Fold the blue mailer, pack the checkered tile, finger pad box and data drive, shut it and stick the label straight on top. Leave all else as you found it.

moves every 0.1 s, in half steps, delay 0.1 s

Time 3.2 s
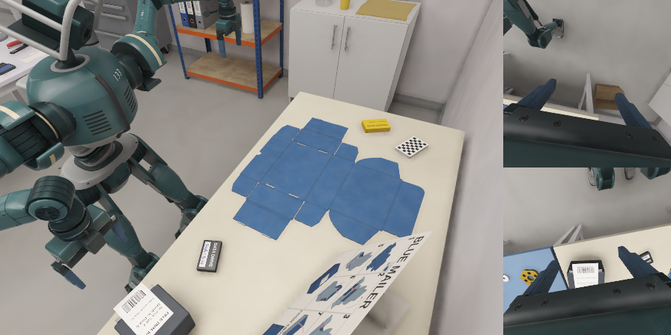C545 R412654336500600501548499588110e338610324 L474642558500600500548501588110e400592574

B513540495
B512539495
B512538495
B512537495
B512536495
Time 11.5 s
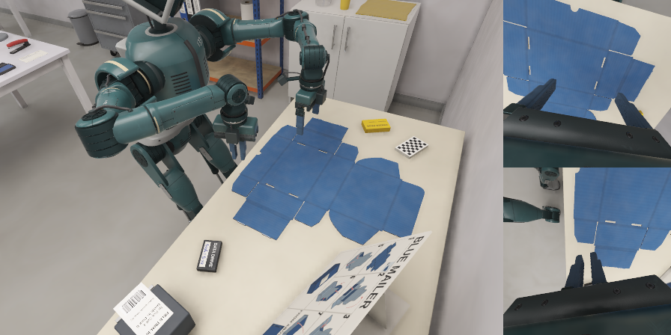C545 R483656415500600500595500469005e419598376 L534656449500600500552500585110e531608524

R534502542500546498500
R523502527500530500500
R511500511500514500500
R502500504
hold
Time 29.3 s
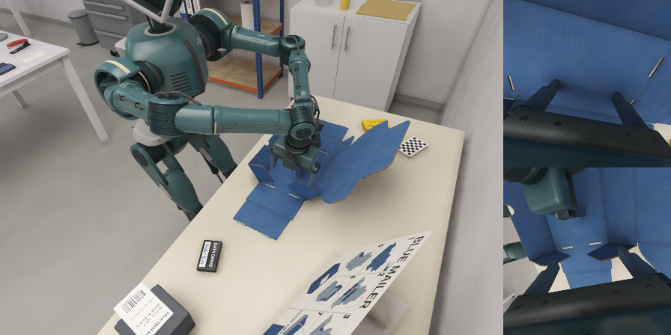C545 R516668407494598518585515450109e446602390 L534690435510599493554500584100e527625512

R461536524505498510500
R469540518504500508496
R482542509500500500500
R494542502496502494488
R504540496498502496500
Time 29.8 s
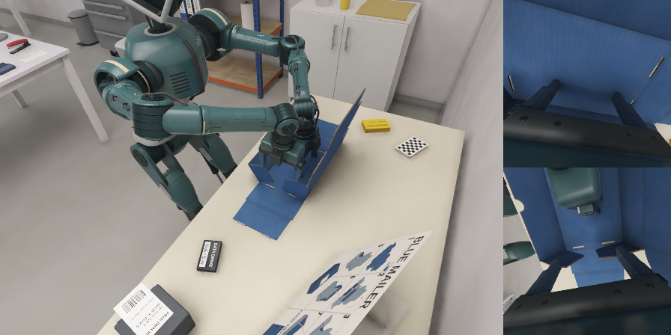C545 R510670410499599515586509449093e440600386 L534690435510599493554500584100e527625512

R506536498500500498484
R508538496498500496500
R510538495496502492485
R510538493493502490500
R510536493493502490489
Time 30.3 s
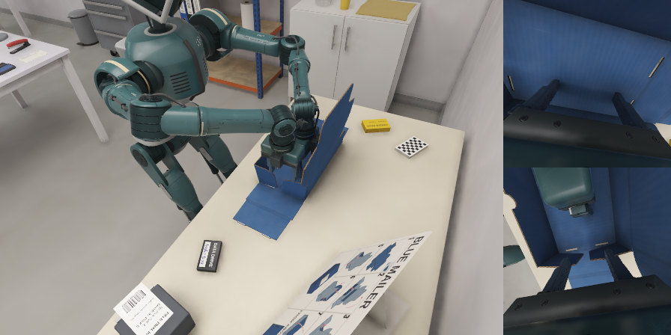C545 R513672409506599511585500448063e439599386 L534690435510599493554500584100e527625512

R508538494496502494500
R506532494498500496500
hold
hold
R502534496502500504500
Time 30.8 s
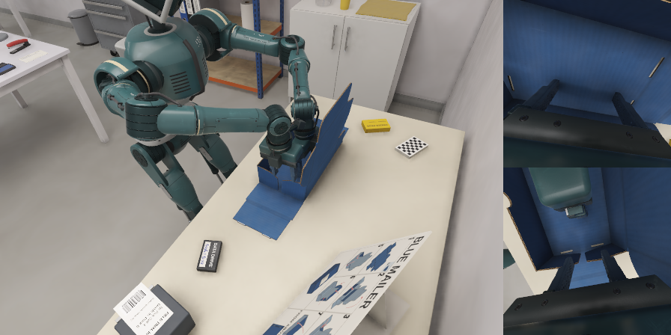C545 R513673409512599507585494447052e438599385 L534690435510599493554500584100e527625512

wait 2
L505494516502498504492
L512460529500498504477
L520450541496498504500
L523470551496500506462
L525486555496500508500
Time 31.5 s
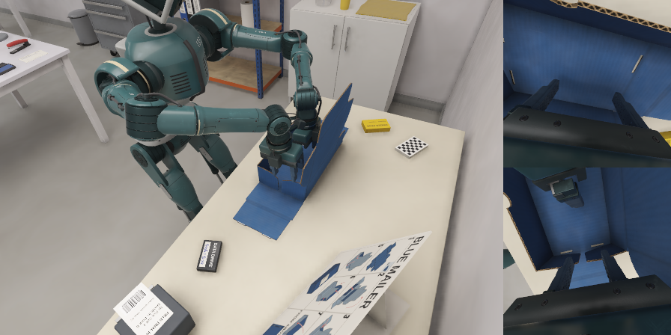C545 R513673409512599507585494447052e438599385 L536683442507599492554502584100e531622523

L523490555494500508460e516494569
L521494555494500508460e514492567
Re508512504 L521496559496500508460
L518498565498500508460
L514500569498500508460
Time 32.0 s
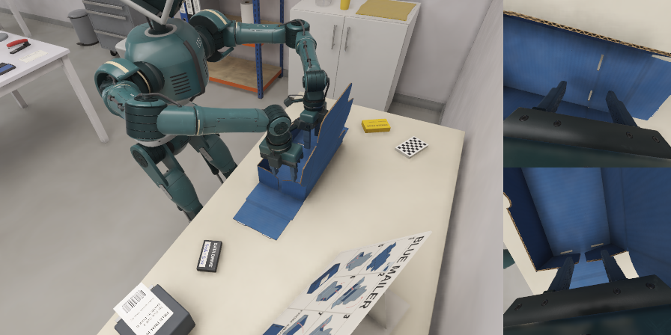C545 R513673409511599507585494447052e438598385 L541679458501599487553510584065e534620542

L508508576498502508460
L506508578498502508460
L502510582499500510460
L493512585498500508466
L464512578
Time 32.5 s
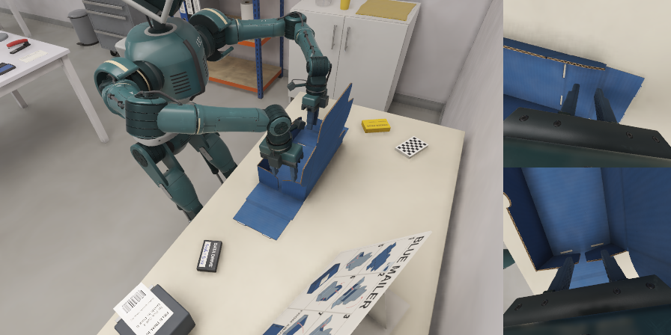C545 R513673409511599507585494447052e438598385 L542680480494599485553516583020e532622564

L435512560500500500500
L426512510500500500500
L438512459
L499512436502500504500e521498439
L557510439
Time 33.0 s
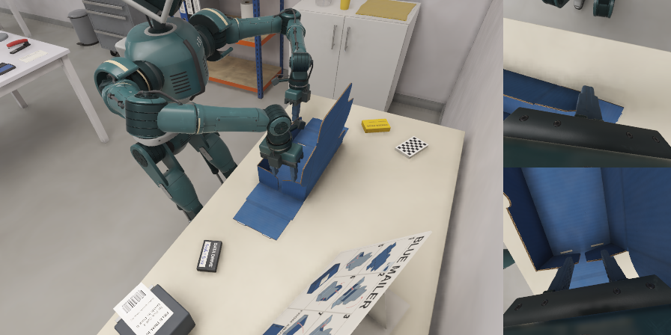C545 R513673409511599507585494447052e438598385 L526683484493598484553517583000e531623566

L563508449
L536508454
R500532498 L517510445
L508512431
L490514426
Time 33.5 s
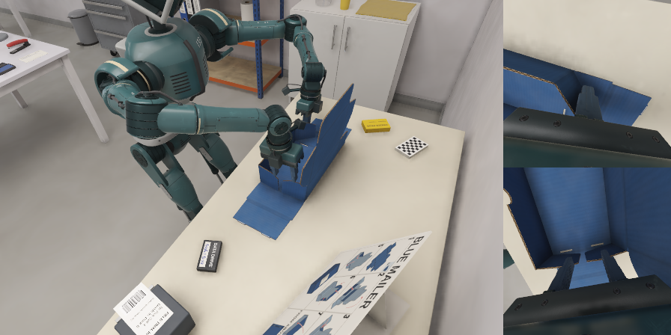C545 R514673409511599507585494447052e438598385 L537684470492598485553517583000e534625551

L472514429
L457510446
L446508463
L445506481e499498482
L453498491498500500500e499492490
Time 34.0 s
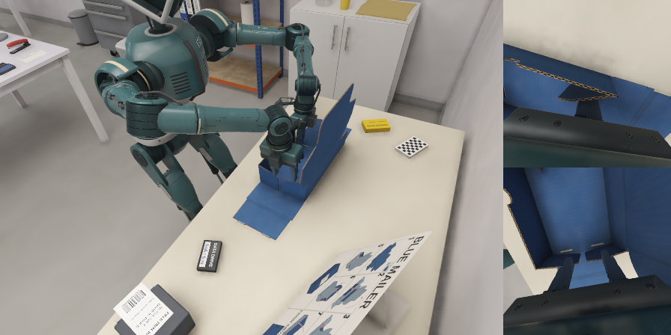C545 R514673409511599507585494447052e438598385 L526686456492599485553517583000e534626539

L488460497494498494500e503474512
L520424503487498491500
L545412514483496491500
L559424521480496493500
L572454534472496498500
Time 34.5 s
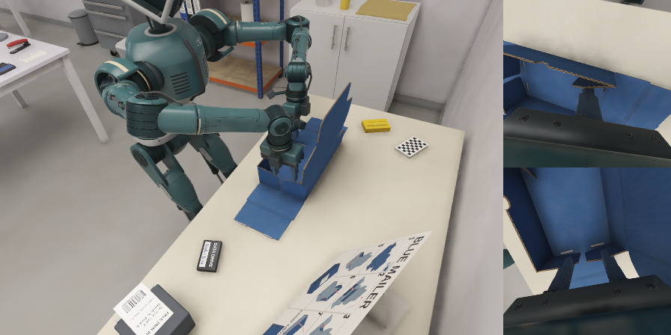C545 R514673409511599507585494447052e438598385 L528671458499597474552522582000e534619549

L576484544468496502500
L554500533480496503500
hold
L502504496500500500500
hold
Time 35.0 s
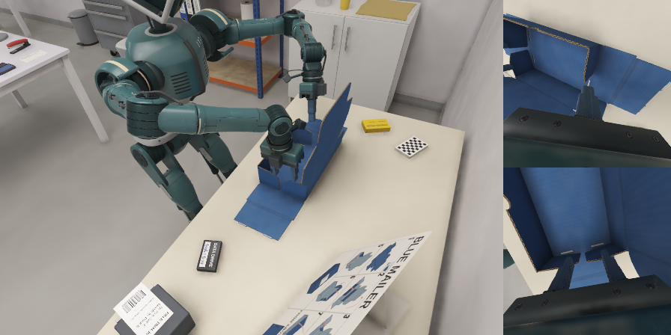C545 R514673409511599507585494447052e438598385 L540666465500591458550536579000e532622563

hold
hold
hold
L504504496
L506506494
hold
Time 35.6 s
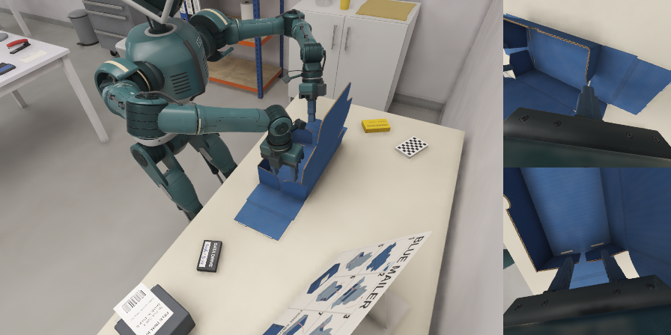C545 R514673409511599507585494447052e438598385 L540667465500591458550536579000e532622562

hold
hold
L539506518484498503500
L576510534470494506500
L596524533464492508500
L597534515464494510500e486530531
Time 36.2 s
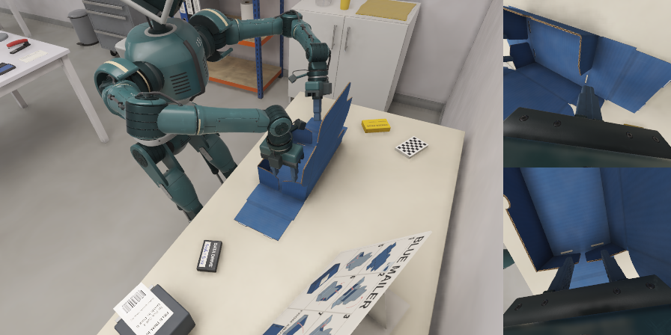C545 R514673408511599507585494447052e438598385 L550668469499584446547548574000e529627572

L598542503464492510500
L594542491464492510500
L582546464465492512500
L561540437469492512500
L511530435480498509500
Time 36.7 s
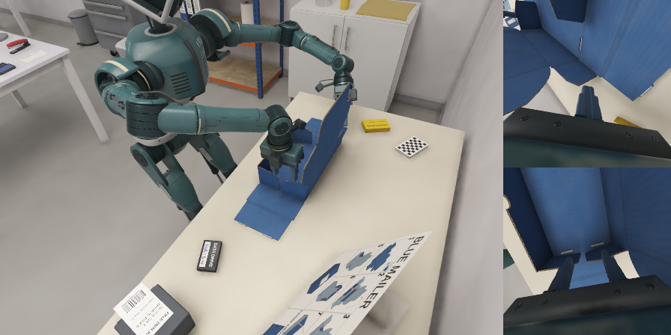C545 R514673408511599507585494447052e438598385 L573679465496561421536575556000e529639565

L463518452496502504500
L435508483510498491500
L424504508517490481500e495454556
L414504501523490475500e502440538
L419504488528492470500e510442503
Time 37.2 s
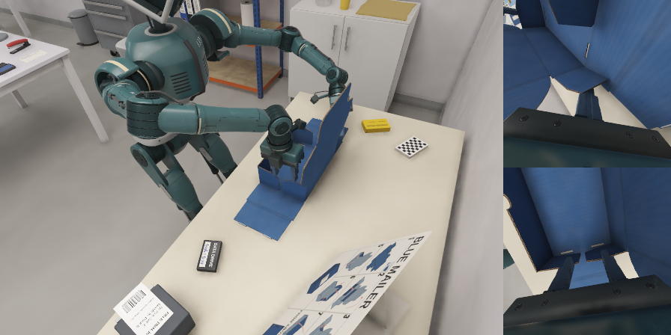C545 R514673409511599507585494447051e438598385 L561681461504564423538570560000e529634571

L426506470538498470500e520454463
L440504457545500472500e526468422
L459502444545500476500e526470390
L478500435541502482500
L502500422536502490500
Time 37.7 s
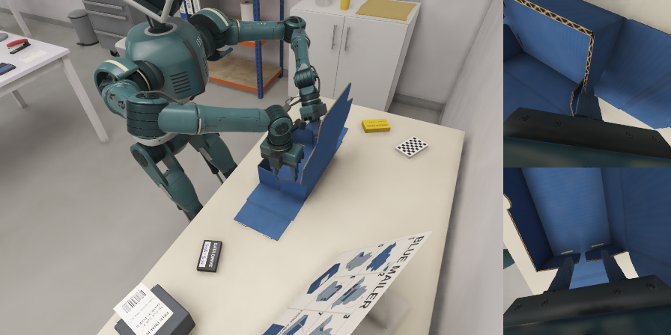C545 R514673409511599507585494447052e438598385 L546681451524583450551533580000e534624549

L516498419530502496500
L508472466524504503500
L495440526518504507500
L500438572517502509500
L511454590521502511500e503464556
